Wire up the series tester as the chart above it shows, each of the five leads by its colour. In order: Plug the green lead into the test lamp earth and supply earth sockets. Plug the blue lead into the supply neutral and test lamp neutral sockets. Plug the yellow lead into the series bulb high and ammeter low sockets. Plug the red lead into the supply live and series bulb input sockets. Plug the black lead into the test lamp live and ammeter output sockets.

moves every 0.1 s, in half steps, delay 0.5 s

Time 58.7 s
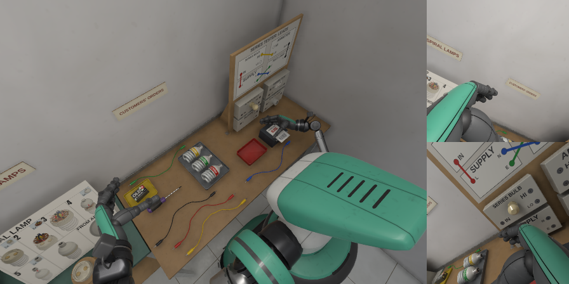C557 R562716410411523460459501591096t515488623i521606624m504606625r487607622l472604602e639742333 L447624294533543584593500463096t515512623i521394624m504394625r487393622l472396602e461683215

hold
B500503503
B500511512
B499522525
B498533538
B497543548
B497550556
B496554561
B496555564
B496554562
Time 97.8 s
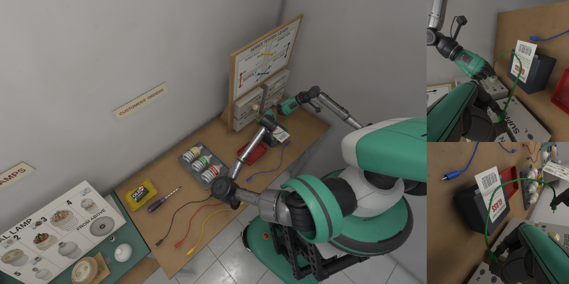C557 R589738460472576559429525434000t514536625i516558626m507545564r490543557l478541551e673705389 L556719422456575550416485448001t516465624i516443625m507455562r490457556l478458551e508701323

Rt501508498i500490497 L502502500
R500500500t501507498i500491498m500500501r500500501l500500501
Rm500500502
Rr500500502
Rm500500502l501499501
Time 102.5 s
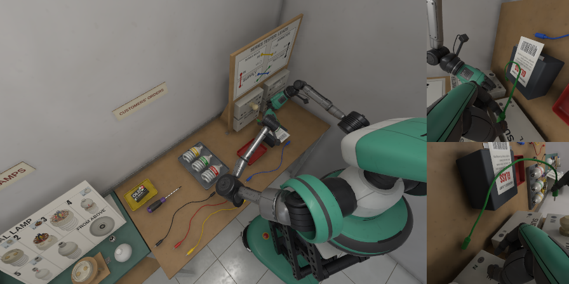C557 R581740472468576557435526428009t515530625i515564626m507544573r490539565l479539559e654695394 L557724425455576547419487443001t515465624i516443625m507455562r490457556l478458551e511704325

R519510510
R509510511
R503504508
R500500504
hold
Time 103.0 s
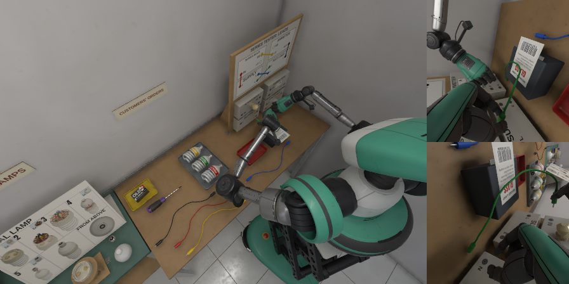C557 R588740468468569565427526436009t515530625i515564626m507544574r490540566l479539559e670705389 L558724425455576547419487443001t515465624i516443625m507455562r490457556l478458551e511704325

Lt502487496
hold
hold
R507492487t500495500i500505500
R518484474t500492500i500507500
R536468453
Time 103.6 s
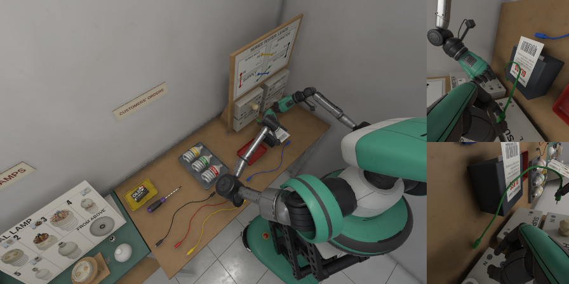C557 R589741470468569566427526437009t515530625i515564626m507544574r490540566l479539559e670706389 L557724425455576547419487443001t515465624i516443625m507455562r490457556l478458551e511704325

R546454437
R552440435
R549434441
R536444457
R524462472
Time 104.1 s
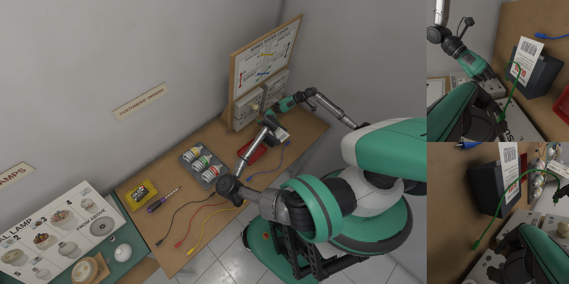C557 R591739467468569566427526437017t515524625i515569626m507544574r490540566l479539559e676707387 L557724425455576547419487443001t516465624i516443625m507455562r490457556l478458551e511704325

R511480487
R506492495
hold
hold
hold
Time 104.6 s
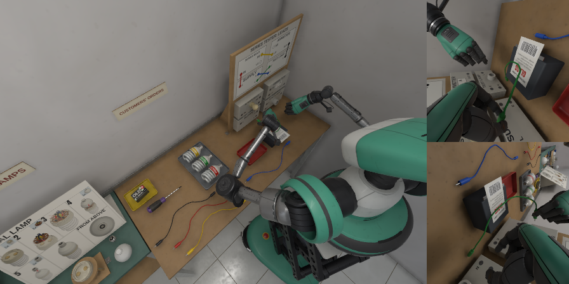C557 R602726453468568566427526437020t515522625i515571626m507544574r490540566l479539559e691707383 L557724425455576547419487443001t516465624i516443625m507455562r490457556l478458551e511704325

R496498496494504501500 L502490500502498500500t501485495i502514495
R491498493484510499500 L502480498506498501500
R485498487472518499500 L506460495510496503500
R479498486462524499500 L505446493515494507500
R476498482454528500500 L509428493519492506500
R476498480452530500500 L511418491521490508500
